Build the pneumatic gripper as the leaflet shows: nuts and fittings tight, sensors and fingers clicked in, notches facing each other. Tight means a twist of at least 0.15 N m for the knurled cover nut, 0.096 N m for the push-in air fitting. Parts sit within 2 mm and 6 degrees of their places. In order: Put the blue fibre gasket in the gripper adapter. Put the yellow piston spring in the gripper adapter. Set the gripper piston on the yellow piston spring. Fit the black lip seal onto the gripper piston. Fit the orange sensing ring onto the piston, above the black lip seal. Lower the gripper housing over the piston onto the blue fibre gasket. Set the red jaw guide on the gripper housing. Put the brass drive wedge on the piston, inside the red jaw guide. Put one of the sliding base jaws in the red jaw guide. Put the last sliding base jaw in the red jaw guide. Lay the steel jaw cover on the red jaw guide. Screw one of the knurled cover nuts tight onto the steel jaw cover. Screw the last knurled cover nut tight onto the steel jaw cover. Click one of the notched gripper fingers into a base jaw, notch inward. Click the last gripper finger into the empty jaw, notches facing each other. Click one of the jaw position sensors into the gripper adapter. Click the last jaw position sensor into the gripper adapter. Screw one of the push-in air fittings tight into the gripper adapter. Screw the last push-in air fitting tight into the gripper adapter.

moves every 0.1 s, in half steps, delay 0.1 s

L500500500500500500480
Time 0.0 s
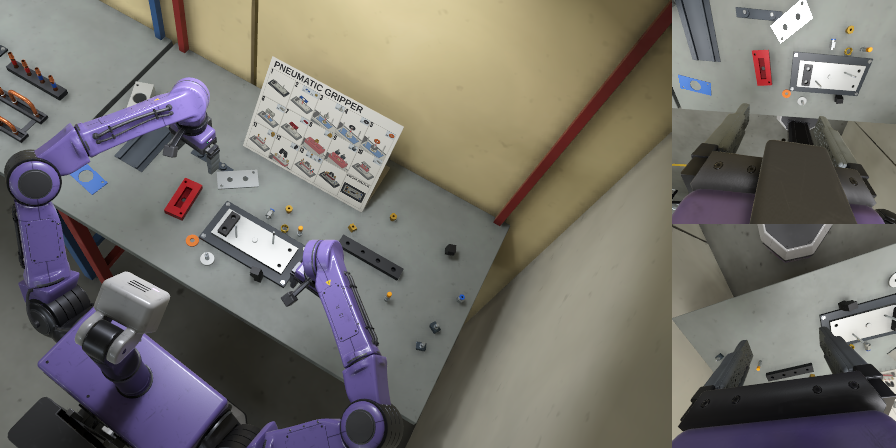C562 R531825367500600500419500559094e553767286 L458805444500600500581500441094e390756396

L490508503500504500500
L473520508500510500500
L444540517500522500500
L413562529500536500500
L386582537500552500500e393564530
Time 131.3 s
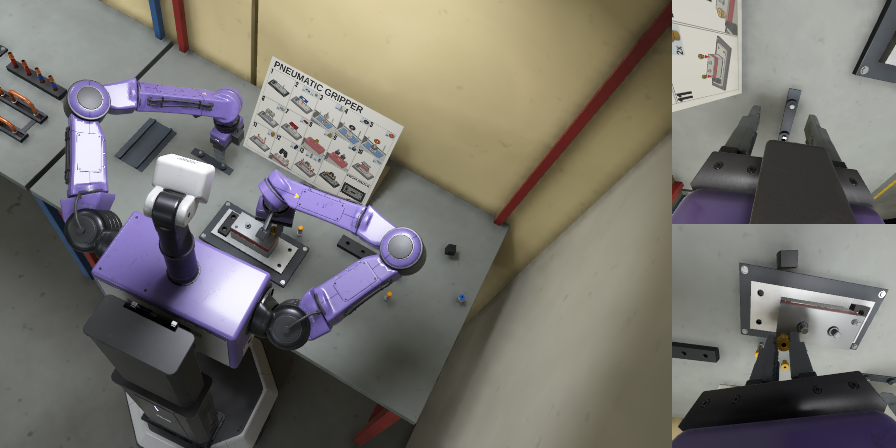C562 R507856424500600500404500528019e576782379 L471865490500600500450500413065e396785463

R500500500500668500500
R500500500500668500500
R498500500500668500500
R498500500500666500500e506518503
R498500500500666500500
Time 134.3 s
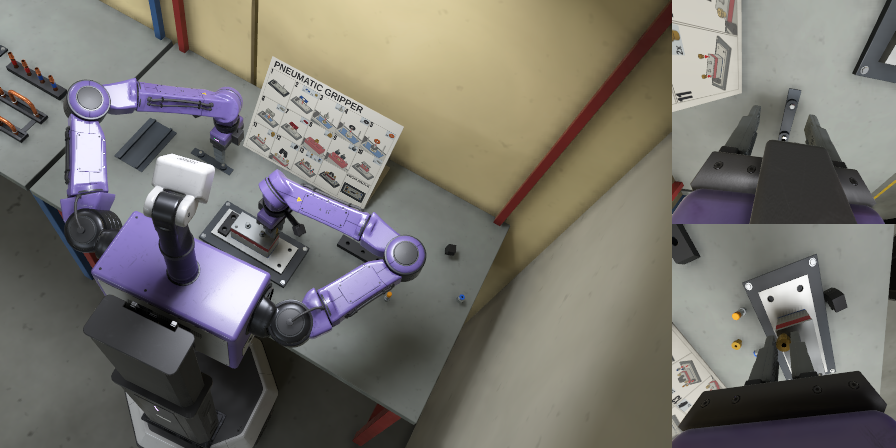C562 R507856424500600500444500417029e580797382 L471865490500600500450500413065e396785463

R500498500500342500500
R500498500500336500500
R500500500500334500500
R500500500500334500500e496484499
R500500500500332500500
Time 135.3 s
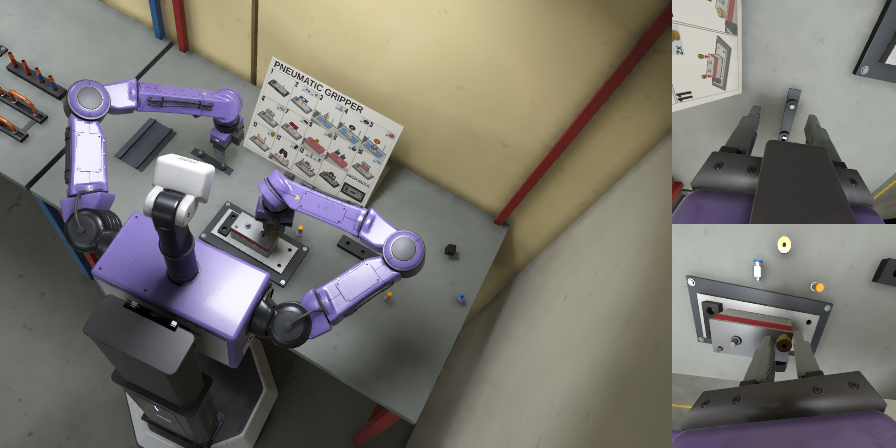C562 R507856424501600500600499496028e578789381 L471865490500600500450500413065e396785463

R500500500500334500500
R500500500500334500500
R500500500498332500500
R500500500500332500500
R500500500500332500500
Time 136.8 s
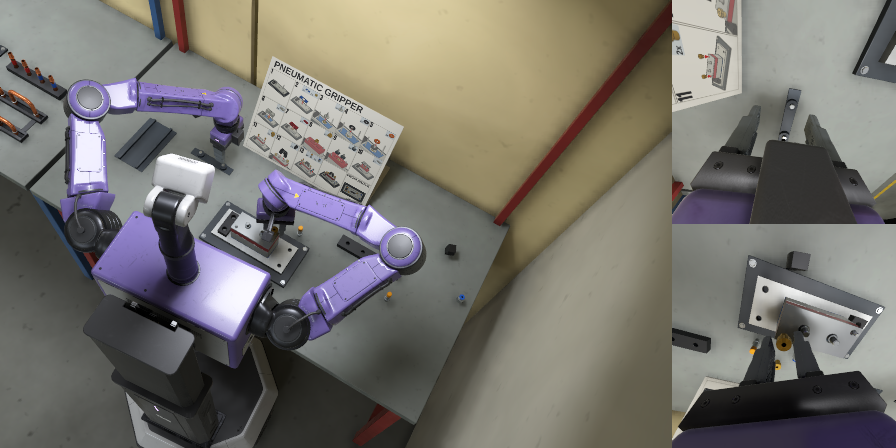C562 R507856424500600500400500493028e575781379 L471865490500600500450500413065e396785463

R500500500500604500500
R500500500500644500500
R500500500500660500500
R500500500500664500500e504516503
R500500500500666500500
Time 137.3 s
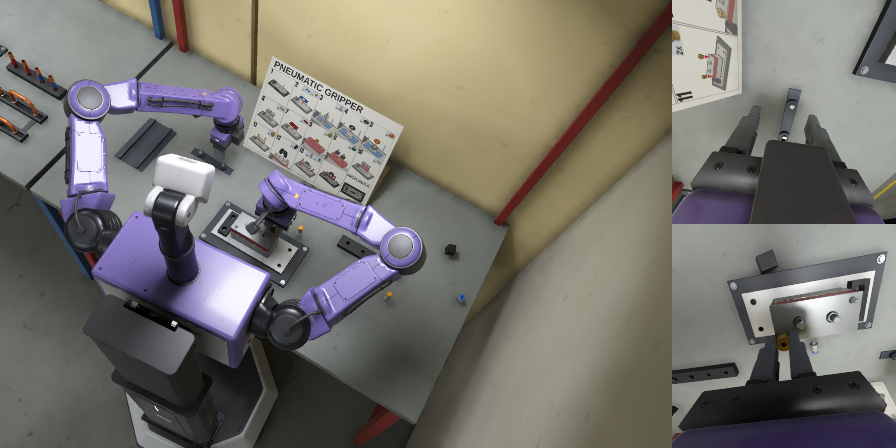C562 R507856424500600500418500557019e575782379 L471865490500600500450500413065e396785463

R498500500500666500500
R498500500500668500500
R498500500500668500500
R498500500500668500500
R498500500500668500500
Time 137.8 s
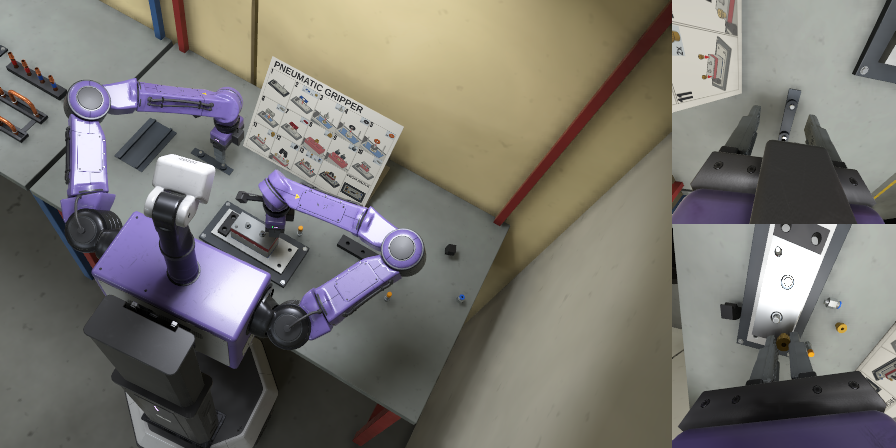C562 R507856424500600500512500599019e576784380 L471865490500600500450500413065e396785463

R498500502502668500500
R498500502502668500500
R498500502502668500500e506520503
R498500502500666500500
R498500502500666500500
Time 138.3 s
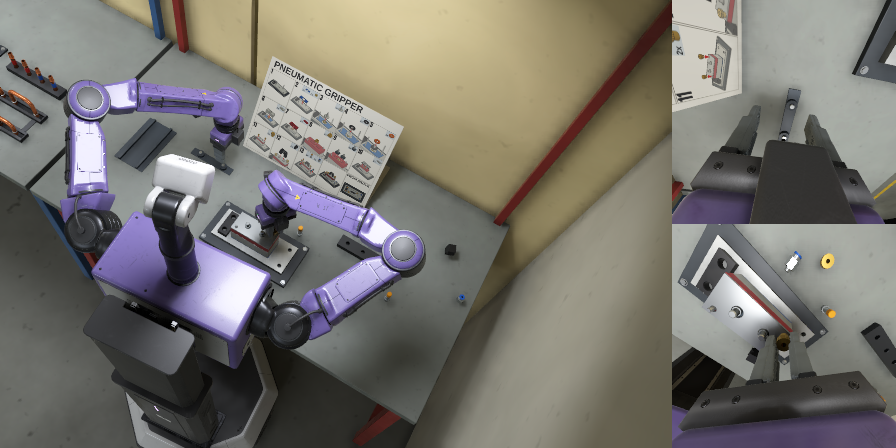C562 R507856424500600500594500534019e577787380 L471865490500600500450500413065e396785463

R500500502500668500500
R500500502502668500500
R500500502502668500500
R500500502502668500500
R500500502500668500500
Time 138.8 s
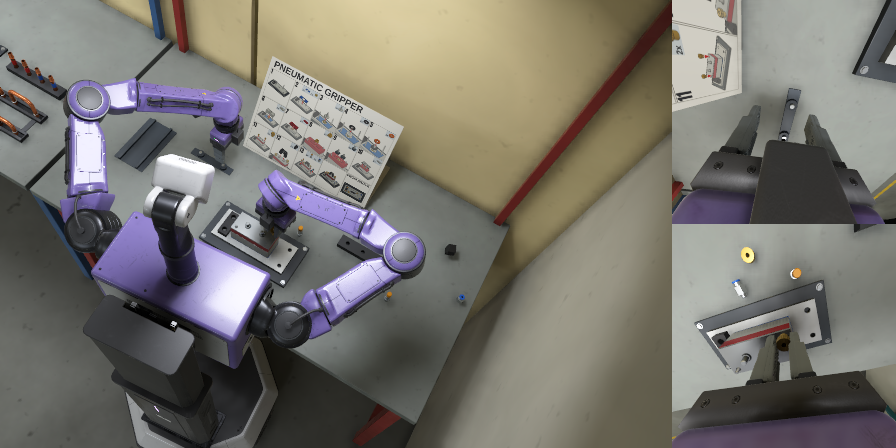C562 R507856424500600500573500432019e578790381 L471865490500600500450500413065e396785463

R500500502500668500500e505526505
R500500502500668500500
R500500502500666500500
R500500502500658500500
R500500500500618500500
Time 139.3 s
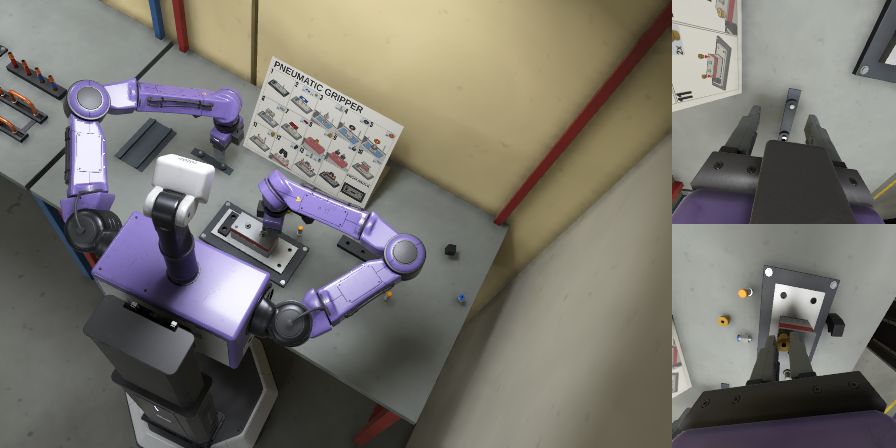C562 R507856424500600500473500404018e579795382 L471865490500600500450500413065e396785463

R500500500500572500500
hold
hold
hold
hold
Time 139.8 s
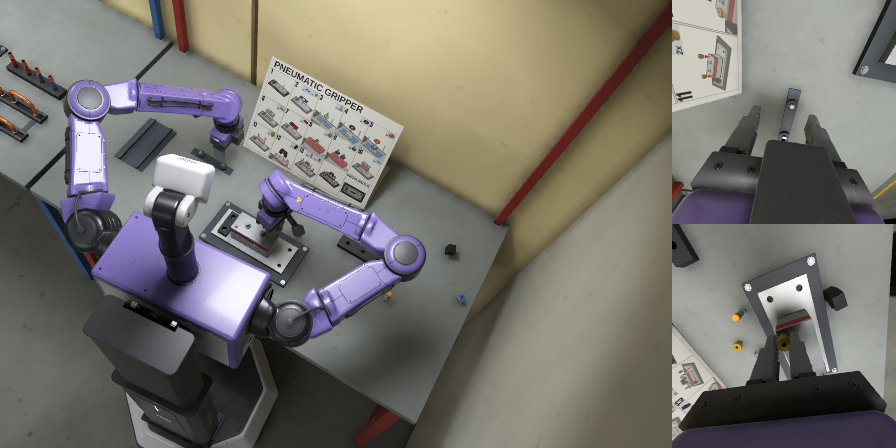C562 R507856424500600500437500423018e580797382 L471865490500600500450500413065e396785463

hold
R500500500500452500510
R500500500500402500500
R500500500500360500500
R500500500500342500500
R500498500500336500500
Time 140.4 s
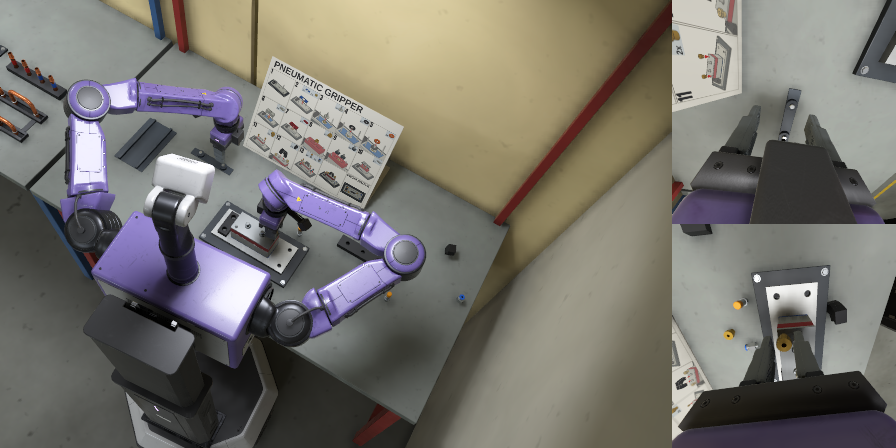C562 R507856424500600500469500405028e579795382 L471865490500600500450500413065e396785463

R500498500500334500500
R500498500500334500500
R500500500500334500500
R500500500500332500500
R500500500500332500500
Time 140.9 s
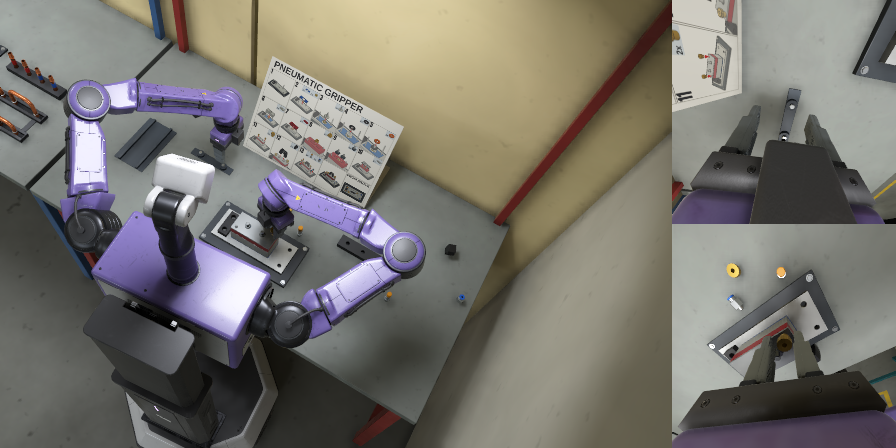C562 R507856424500600500569500427028e578791381 L471865490500600500450500413065e396785463

R500500500500332500500e498488496
R500500500500334500500
R500500500500334500500
R500500500500332500500
R500498500500332500500
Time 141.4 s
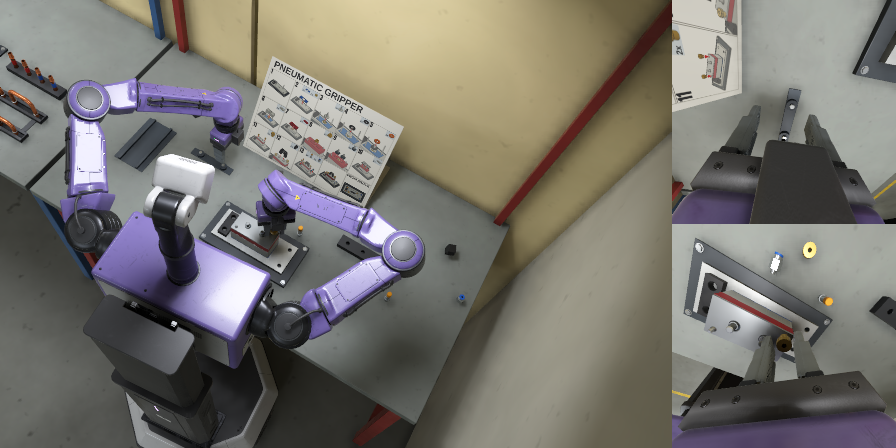C562 R507856424500600500596500528028e577788380 L471865490500600500450500413065e396785463

R500500500498332500500
R500498500498332500500
R500500500498334500500
R500500500500334500500
R500500500500334500500
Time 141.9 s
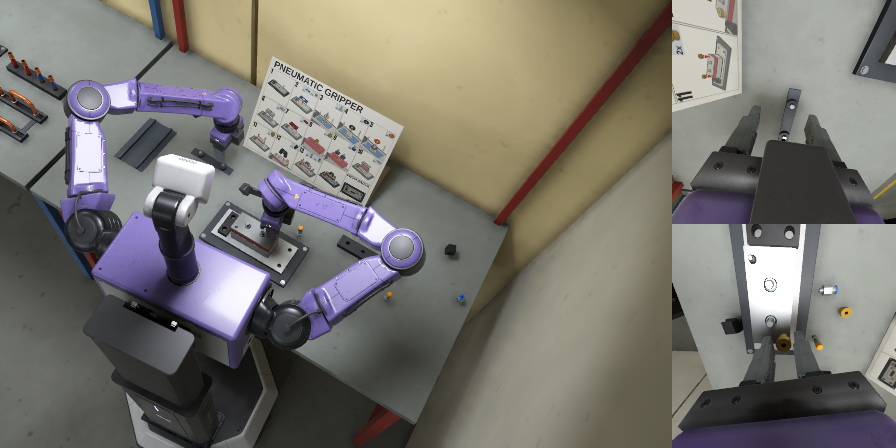C562 R507856424500600500519500598028e576784380 L471865490500600500450500413065e396785463

R500500500500332500500
R500500498498332500500
R500500500498332500500
R500500500500332500500
R500500500500332500500
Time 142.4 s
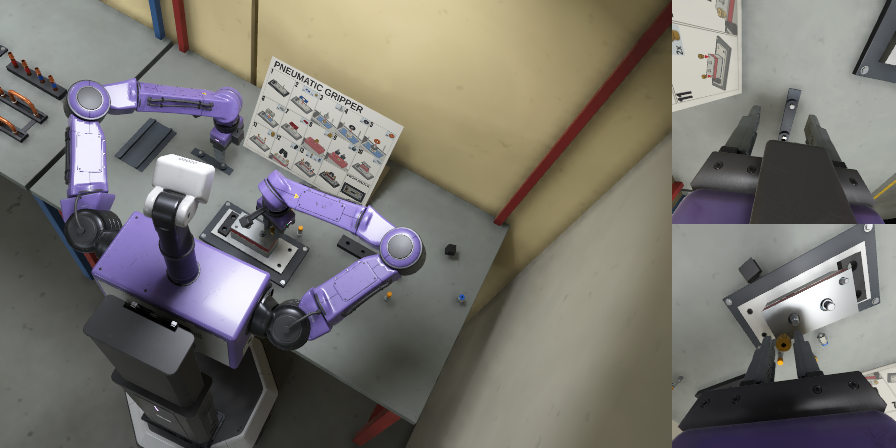C562 R507856424500600500421500562028e575782379 L471865490500600500450500413065e396785463

R500500500500348500500
R500500500500430500500
R500500500500526500471e502508504
R500500500500604500500
R500500500500644500500
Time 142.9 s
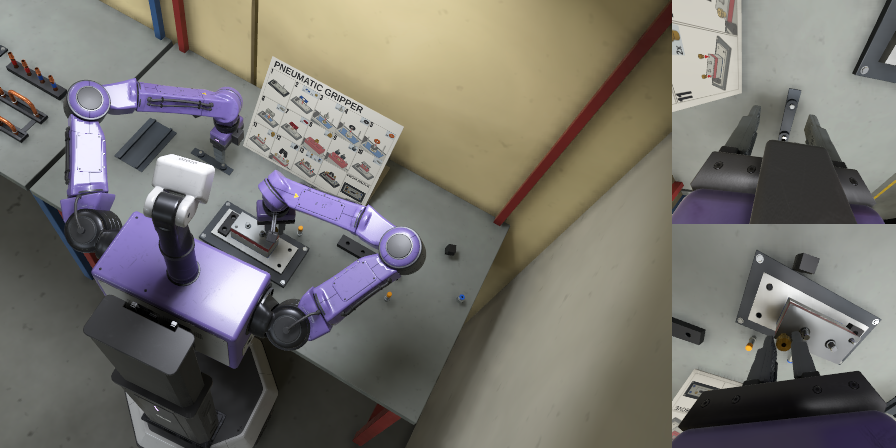C562 R507856424500600500400500493019e575781379 L471865490500600500450500413065e396785463

R500500500500660500500
R500500500500666500500
R500500500500668500500
R498500500500668500500
R498500500500666500500
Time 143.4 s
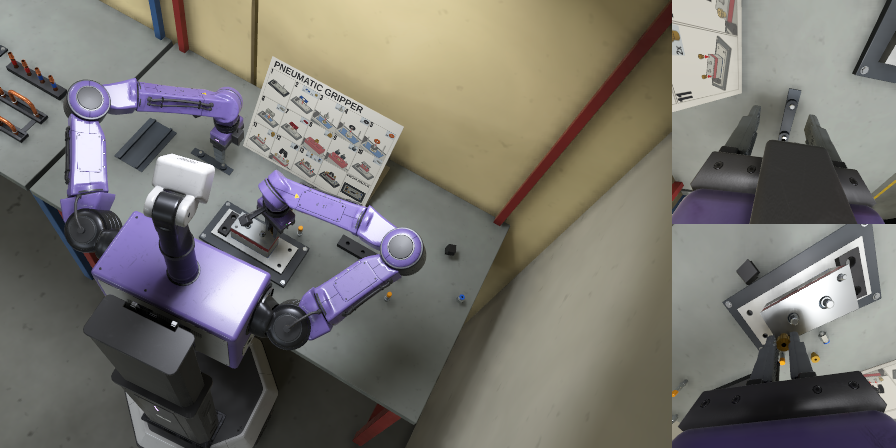C562 R507856424500600500440500580018e576783379 L471865490500600500450500413065e396785463

R498500500500666500500
R498500500500668500500
R498500500500668500500
R498500502500668500500e506520503
R498500502500668500500
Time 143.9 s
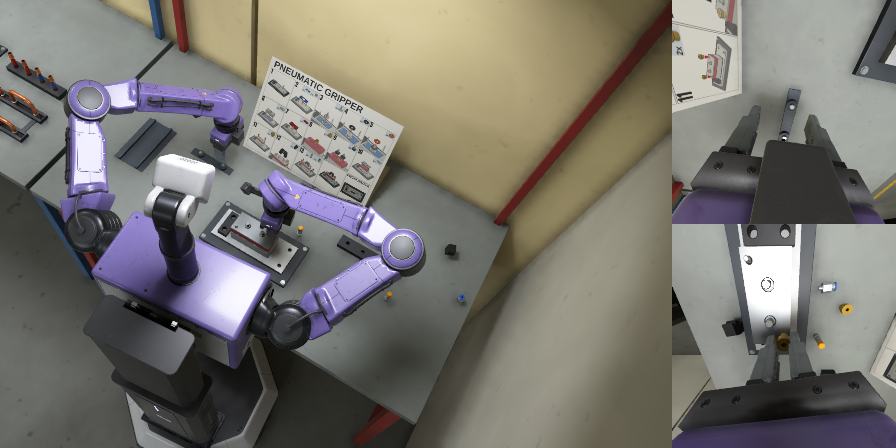C562 R507856424500600500544500590018e577785380 L471865490500600500450500413065e396785463

R498500502500668500500
R498500502502668500500
R500500502502666500500
R500500502500666500500
R500500502500666500500
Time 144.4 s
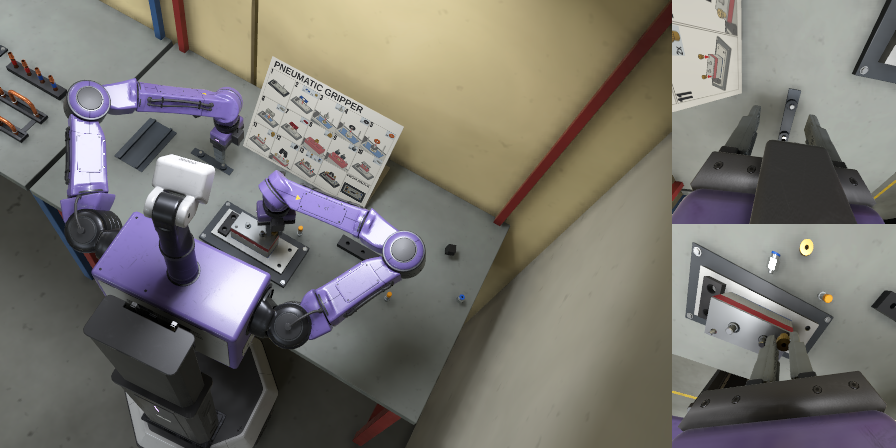C562 R507856423500600500600500502018e578788380 L471865490500600500450500413065e396785463

R500500502500668498500
R500500502500668498500e507522505
R500500502500668498500
R500500502500668500500
R500500502500668500500
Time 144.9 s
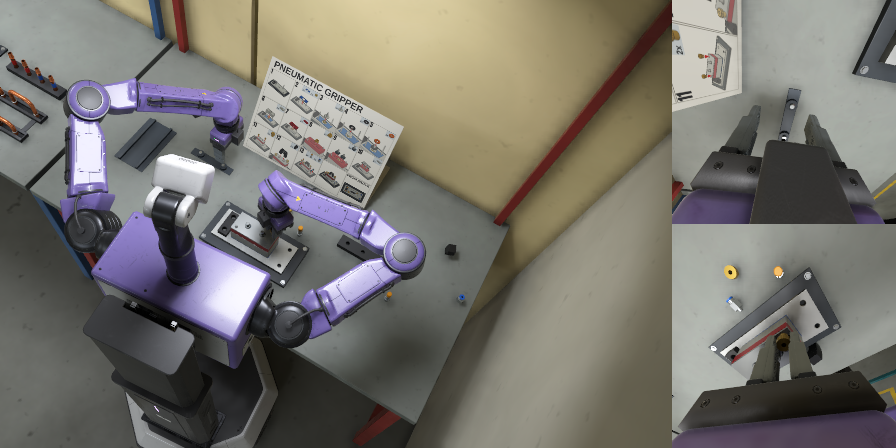C562 R507856424500600500548500412018e579792381 L471865490500600500450500413065e396785463

R500500502500668500500
R500500502500660500500
R500500500500618500500
R500500500500572500500
hold
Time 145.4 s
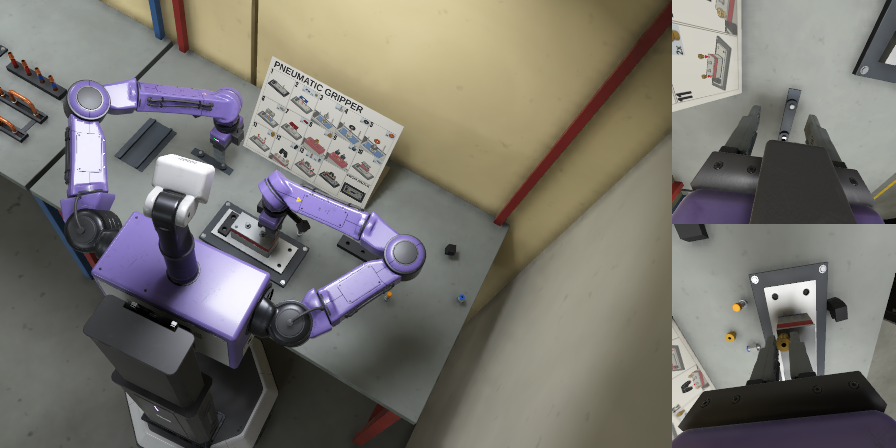C562 R507856424500600500448500415018e579796382 L471865490500600500450500413065e396785463

hold
hold
hold
hold
R500498500500452500510
